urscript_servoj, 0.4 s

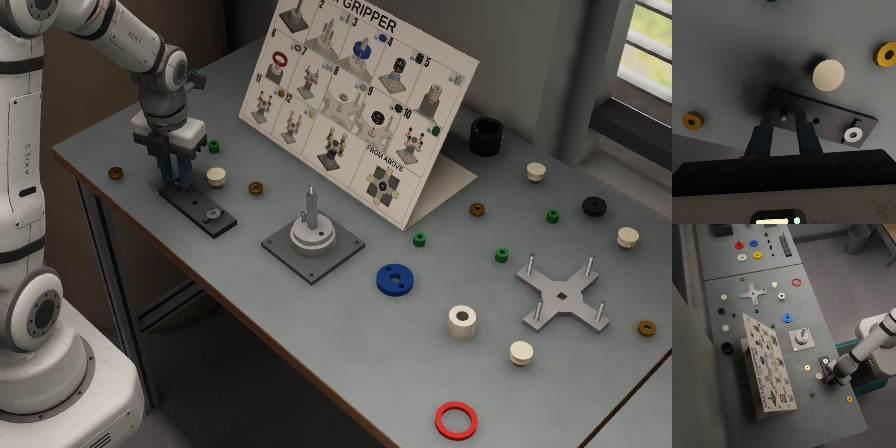R joints -21 18 125 0 38 1, 439 149 41, -1 0 -100, 35 -94 0, 26. Torso joints 448. Base. Camera -183 -833 1068, 50 49 -71, 70 -72 0
servoj([-0.3722, 0.3083, 2.1892, 0.0033, 0.6565, 0.0104])
rq_move(196)
set_torso([0.448])
set_base([0.000, 0.000, 0.0000])

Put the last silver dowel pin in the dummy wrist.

servoj([-0.3731, 0.3257, 2.1944, 0.0037, 0.6334, 0.0108])
